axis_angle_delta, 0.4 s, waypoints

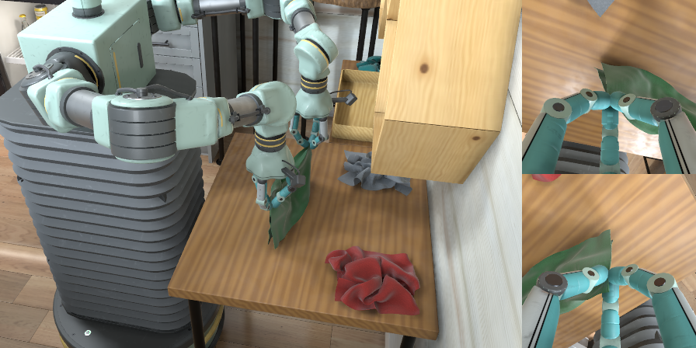R 472 -200 134, 1 0 -100, -95 -30 -1, 0, tips 0 -9 145, 6 4 143, -5 5 143. L 526 38 135, 1 0 -100, 74 -68 1, 1, tips 0 9 145, 7 -2 144, -9 -3 144. Base. Camera 618 -999 846, -16 77 -62, 98 20 0

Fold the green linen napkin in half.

right position: -3.2 -0.2 1.0; rotation: -0.06 -0.16 -0.99 15.8; thumb: 0.0 1.0 -0.5; index: -1.1 -0.6 -0.7; middle: 0.9 -0.6 -0.6
left position: 3.0 -2.4 1.0; rotation: -0.05 -0.17 -0.98 15.8; gripper: 0.0; thumb: 0.0 -0.9 -0.5; index: -1.1 0.5 -0.7; middle: 1.3 0.6 -0.7
base: 0.0 0.0 0.0
